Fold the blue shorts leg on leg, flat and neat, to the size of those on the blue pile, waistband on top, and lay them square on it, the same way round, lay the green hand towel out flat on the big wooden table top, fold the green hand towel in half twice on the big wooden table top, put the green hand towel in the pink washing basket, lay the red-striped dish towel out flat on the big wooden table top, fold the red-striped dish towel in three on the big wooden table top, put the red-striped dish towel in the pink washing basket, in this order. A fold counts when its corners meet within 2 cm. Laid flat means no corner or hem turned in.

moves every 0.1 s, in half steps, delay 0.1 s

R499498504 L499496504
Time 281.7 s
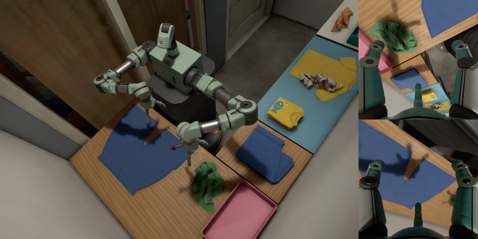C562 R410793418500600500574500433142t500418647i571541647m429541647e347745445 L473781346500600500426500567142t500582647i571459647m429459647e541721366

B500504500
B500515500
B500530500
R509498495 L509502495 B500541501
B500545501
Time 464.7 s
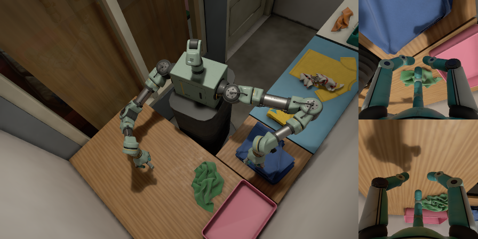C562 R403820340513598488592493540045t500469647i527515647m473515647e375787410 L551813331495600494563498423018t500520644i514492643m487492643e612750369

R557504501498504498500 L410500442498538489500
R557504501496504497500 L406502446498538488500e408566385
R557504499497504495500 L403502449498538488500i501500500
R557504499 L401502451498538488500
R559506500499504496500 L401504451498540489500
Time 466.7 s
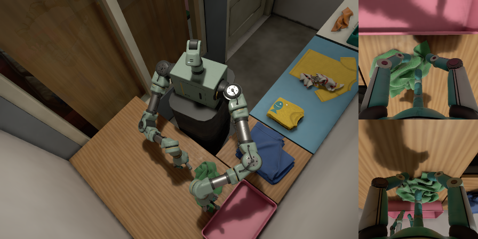C562 R458832339519597483594487531045t500469647i527515647m473515647e401800397 L490830285515598486477490403037t500527647i523487647m477487647e544768323

hold
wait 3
R497498504
R495498503
hold
hold
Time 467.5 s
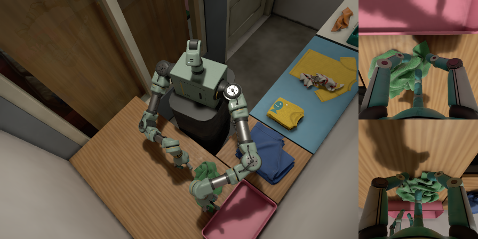C562 R458833339519597482594487530045t500469647i527515647m473515647e401800397 L490830285515598486477490403037t500527647i523487647m477487647e544768323

hold
R501498504498500498500t500504500i496498500m504498500 L500500500t500497500i497502500m503501500
R503500507497500495500t500506500i495497500m505497500 L498502498t500497499i495503498m504502498
R507502509493498493500t500503500i497499500m503498500 L499506496502500502500t500488495i485509493m515509493
R511506510491498490500t500508497i491495496m509495496 L497508495504500503500t500497499i496502499m503502499
R514508511490500488500t500502499i498499499m502499499 L499514492503500505500t500491497i489506495m511507495
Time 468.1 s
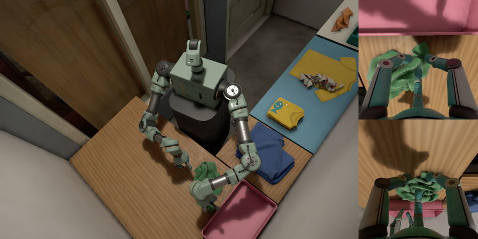C562 R459833340522596480594485531036t500474647i523513647m477513647e401803399 L489831284514598486477490403019t500519644i514492643m485492643e544769323

R517510509488500488500t500501500i499500500 L497518491503500505500t500503503i506496504m495497504
R519510509486500486500 L500520490503500505500t500498500i497502500m503501500
R519512509486500486500m499501501 L500520490503500505500t500505503i507496504m493496504
R519512509486500486500 L500518490505500505500
R517512507486500486500 L497520491m495497502
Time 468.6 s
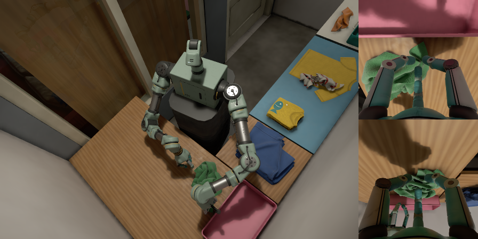C562 R463836341531591472592479533032t500476646i521512646m479512646e402813406 L489836281511599490477492403020t500519646i515492645m485491645e543772324

R519512505486500486500e522548538 L499522494503500505500
R517512505486500486500 L499522494503500505500
R521514506486500486500 L499522494503500505500
R520514503486500486500 L499522494503500505500
R518514501486500486500 L499522496503500505500
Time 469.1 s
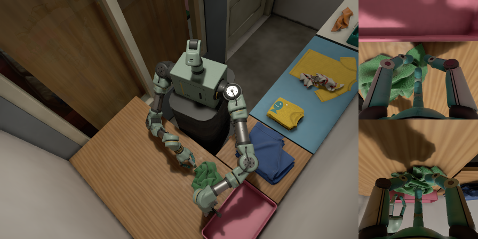C562 R467839341541584463589472536032t500476646i521512646m479512646e406822414 L489841279508599493478495403026t500522647i518490647m482489646e541775324

R516510501488500488500 L499518496
R514508502489500490500 L498516498502500502500
R510504502 L500510500502500502500
R506502501 L500504500
R502500500498500498500
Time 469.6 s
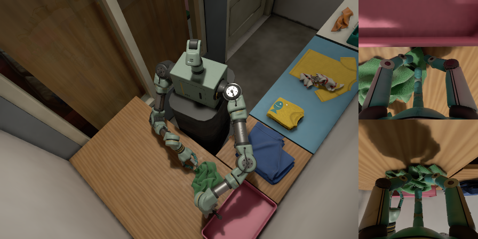C562 R471841341547577457587468538032t500476646i521512646m479512646e409827419 L489846278506600495478497403026t500522647i518490647m482489646e540777325

R502498502
hold
L499496504
hold
R502500500 L500500502
R504502499 L500504500
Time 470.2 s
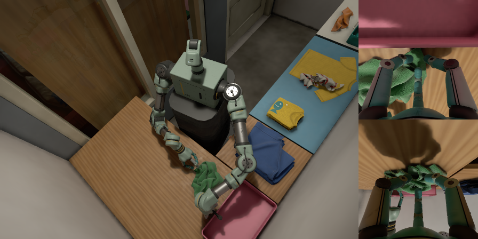C562 R471842341548577457587468538032t500476646i521512646m479512646e409827420 L489846278505600495478496403026t500522647i518490647m482489646e540778325

R509506495498502500500 L500510498
R509510493 L502512498
R513512492 L502512498
R513510492 L502512498
R516508490 L502510498
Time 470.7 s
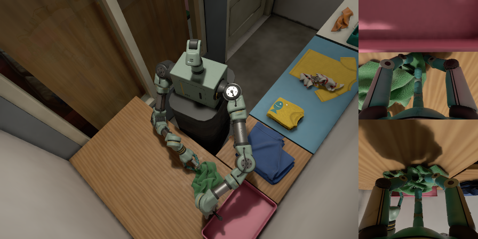C562 R473844339547576456587468538032t500476646i521512646m479512646e412828419 L489849277505600495478497403027t500522647i518490647m482489646e539779325

R514506490 L502510500
R512504492 L502506502
R509502493
hold
R504498501 L500498502
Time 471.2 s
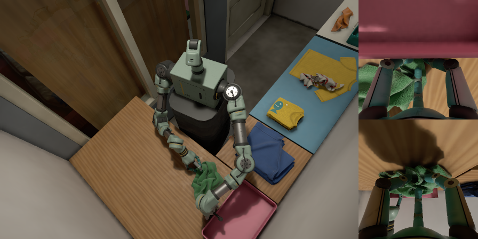C562 R476846337547576456587468537032t500476646i521512646m479512646e415828418 L489851276505600495478497403027t500522647i518490647m481489646e539780325

hold
hold
hold
Rt500504500i497498500m503498500e507502497
R500498502502500502500t500505500i496498500m504497500
hold
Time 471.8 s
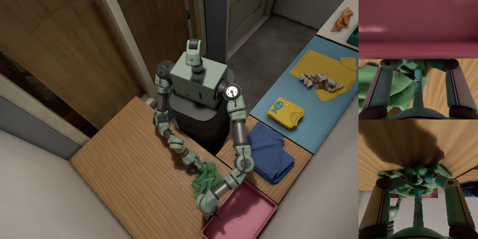C562 R476846337547577456587468537027t500479646i519511646m481511647e415829418 L489851276505600495478496403026t500522647i518490647m482489646e538780325

Rt500505500i496498500m504497500
Rt500505500i496498500m504498500
R499500504t500505500i496498500m504498500
Rt500505500i496497500m504498500
R500502502t500505500i496497500m504498500 Lm499500501
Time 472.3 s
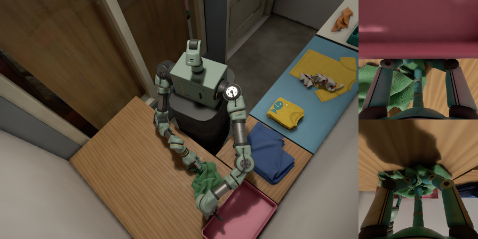C562 R476846337547577457587468537015t500486647i514508646m486508647e416829418 L489851276505600495478496403027t500522647i518490647m482489646e538780325

R500502502t500505500i496497500m504498500
R500502502t500505500i496497500m505497500
R500502502t500505500i496497500m505497500 Lm499500500
Rt500505500i495497500m505497500
R500500502t500507499i494497499m506496499
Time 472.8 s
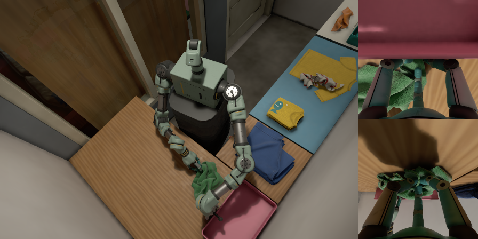C562 R476847336547577457587468537006t500491648i510506648m490506648e416829418 L489851276505600495478496403027t500522647i518490647m481489647e538780325

Rt500503499i493496499m507496499
Rt500505497i495497497m505497497
Rt500516491i482489488m518489488
Rt500526484i471483477m530483476
Rt500532478i464479467m536479466
Ri465479468m536479467
hold
Rm535479468
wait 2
L502500502m499501500
L502502502
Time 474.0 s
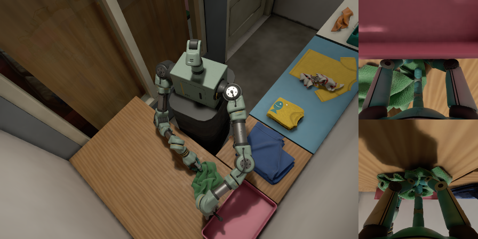C562 R476847336547577457587468537002t500492648i508505648m493505648e416829418 L489851276505600495478496403027t500522647i518490647m481489647e538780325

L502504502
hold
hold
Lm499500501
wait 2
Lt500494500i496502500m503502501
Lm504502501
Lt500494500i496503500m504502500
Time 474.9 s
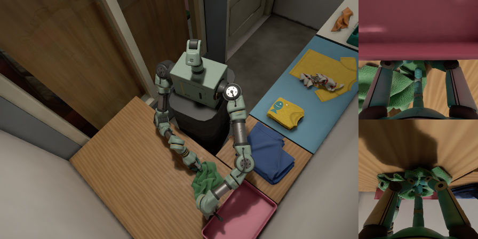C562 R476847337547577457587468537002t500492648i508505648m493505648e416829418 L489851276505600495478497403023t500519647i517490647m483490646e538781326

Lt500494500i495503500m505502500
Lt500494500i495503500m504502500
Lt500494500i495503500
L501502504t500494499i494503499m504502500
Lt500494499i494503499m505502500
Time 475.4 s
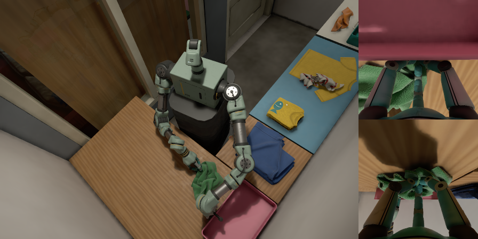C562 R476847336547577457587468537002t500492648i508505648m493505648e416829418 L489851276505600495478496403009t500510647i512494647m487493647e538781326

Lt500494500i494502500m505503500
L502504502i498500499m501500499
L502504502t500497499i495502498m503502499
Lt500486492i482510489m517509490
L499502504t500478485i470518478m528516480
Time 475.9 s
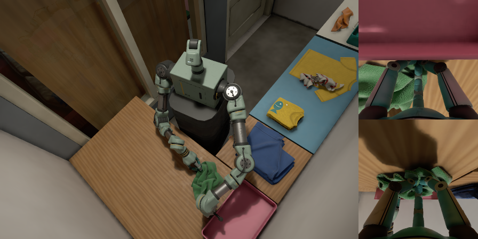C562 R476847336547577457587468537002t500492648i508505648m493505648e416829418 L489851276505600495478496403005t500507648i511493648m489494647e538781326

Lt500472479i464522468m533518472
Lm529515475
L499500504t500475481i471518472
hold
Lt500474481
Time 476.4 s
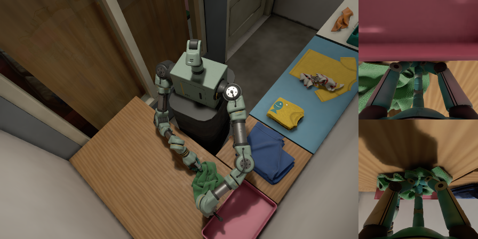C562 R476847336547577457587468537002t500492648i508505648m493505648e416829418 L489852276505600495478496403000t500505646i504496645m494498644e538781326

hold
L500502502
hold
hold
L501502504
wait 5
R495490503 L497494508
R493484507 L492486513
R484472510 L487472518
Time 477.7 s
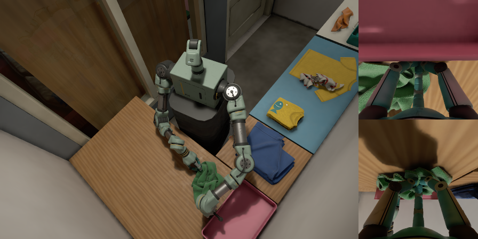C562 R476847337547577457587468537002t500492648i508505648m493505648e416829418 L489852276505600495478496403000t500505646i504496645m494498644e538781326

R477464514502500500500 L484460522
R466454519505500505500 L486448524500502500500m529515475
R460450522509500510500 L487444526502504500500
R454448523512500514500 L489442527502506498500
R449448524514500514500e449448467 L491444527502508498500
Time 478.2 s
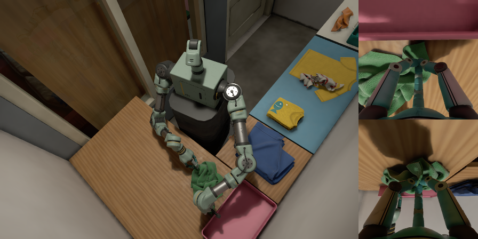C562 R470839340544580459588470536002t500492648i508505648m493505648e407823414 L486843281505600495476497403000t500505646i504496645m494498644e541775324

R445450525514498514500e446442469 L494444525500508498500
R443450527514498514500e444438472 L496444526500506500500
R445450527514500514500e440432472 L496444526500506502500t500479485i476515479m523512482
R447450528514500514500e442428474 L498444526500506502500t500485490i483511487m516507489
R447452528514500514500e443426476 L498444524500506502500t500492495i491506494m508502496
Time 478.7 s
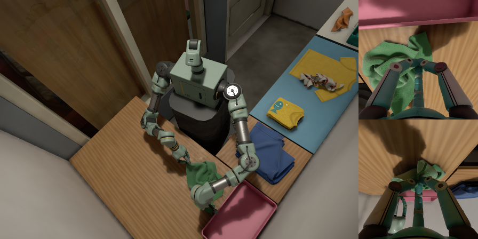C562 R458828345534588467591477533001t500492648i508505648m493505648e394809408 L485831286505600495471497404000t500505646i504496645m494498644e544769324

R448452530514500514500e446424481 L498444524499506504500t500498498i499501499m501498500
R446452529514500514500e448424485 L498446524499506504500m501498500
R448454530514500513500 L500448524497506504500m501498500
R453456529512498512500 L500450522497506504500t500497498
R457462525512500510500 L501456520
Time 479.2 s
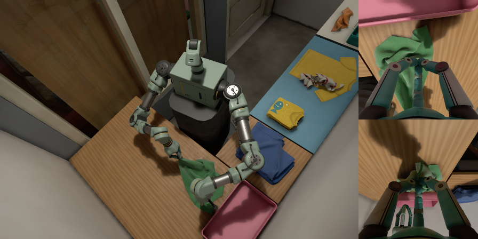C562 R446819351525594477593483531001t500492648i508505648m493505648e383793405 L485820290502600494467495406000t500507646i506495646m492496645e548764323

R466470521509500510500 L499464516500504502500i497502498
R475478516507500507500 L500474512
R486486510 Lt500500501i500501501m498498502
L499492504i498501501m500499502
Lt500499500
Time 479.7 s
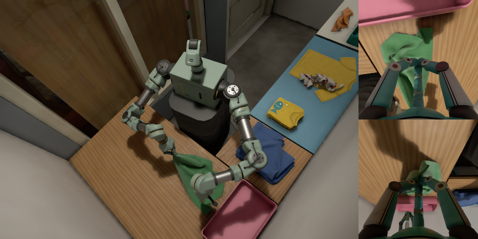C562 R440814354519596482594487531001t500492648i508505648m493505648e378785405 L485815292501600493465494407001t500507647i507495647m491495646e549761323

Li498502499m503501500
R499498504 L499496504i498502499m504502499
Lt500495497i492505495m507504496
Lt500497498i495504497m504502497
hold
R499498504 L499496504i495503497
hold
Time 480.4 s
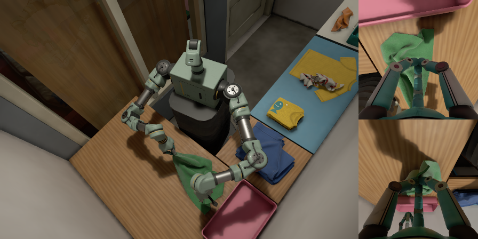C562 R440814355519596482594487531001t500492648i508505648m493505648e378785405 L485814293501600493465494407000t500507647i506496647m493495646e549761323

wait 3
R500498502 L498500500500502500500t500499499i497502498m502500499
R502500500 L497504495500504500500t500511500i508496500m493495500
R502500498 L491510490502508500500t500521500i520488500m482489500
R502502498 L489516484502510500500t500523500i524486500m478487501
R503502496 L485522479502514500500t500520500
R503502496 L486526477502514500500t500511500
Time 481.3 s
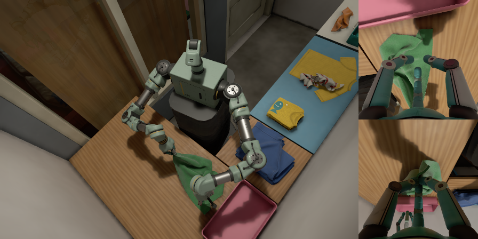C562 R440815354519596482594487531001t500492648i508505648m493505648e379785405 L483817290500600494461495408040t500528647i524485647m476485647e547762323

R505502497 L484528477504516501500t500505500
R505502497 L486530477504516501500
R505502497 L485530479504516501500
R503502496 L487530480502516500500
R503502496 L487530482502516500500t500499500i500501500m500501499
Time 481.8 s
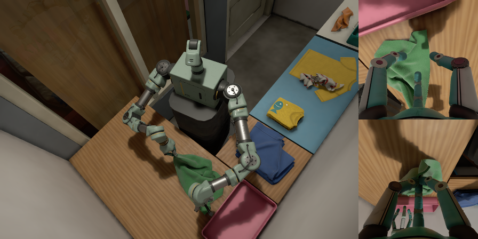C562 R441816352519596482594487531001t500492648i508505648m493505648e380786404 L480824285500600498450498414055t500536647i530482647m470482647e540765323

R503502496 L487530484502516500500
R503502496502500502500 L488532486502514500500
R503502496 L490532486502514500500
R503502496 L492534487500512500500
R503502496 L492534488500510500500
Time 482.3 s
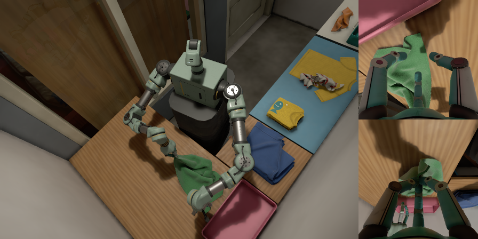C562 R442817351519597483594487531001t500492648i508505648m493505648e382786403 L478831280499600500440500420054t500535647i530482647m470483646e534768323

R502502498 L491536490500510500500
R502502498 L491538490500510500500
R502502498 L491538490498510500500
R502502498e510516500 L495538493498508500500
R502500498 L497538495498506500500
